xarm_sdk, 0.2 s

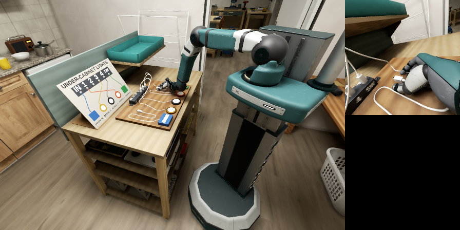R 119 -691 29, 59 -64 -50, -73 -68 0, 20, tips 16 22 124, 16 71 126, 7 43 74. Base. Camera 696 269 644, -46 -63 -62, -80 60 -2
arm.set_servo_cartesian([118.6, -690.9, 29.0, 179.5, -59.9, -46.7])
arm.set_gripper_position(176)
arm.move_thumb(16.2, 22.1, 124.3)
arm.move_index(15.6, 70.8, 125.6)
arm.move_middle(6.6, 43.3, 73.8)
base.move(0.0, 0.0, 0.0)

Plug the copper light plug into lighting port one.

arm.set_servo_cartesian([118.1, -690.6, 27.0, 179.8, -59.7, -47.0])
arm.set_gripper_position(114)
arm.move_thumb(15.2, 27.1, 124.3)
arm.move_index(15.6, 64.8, 125.6)
arm.move_middle(6.6, 43.6, 73.6)
base.move(0.1, 0.0, 0.0)
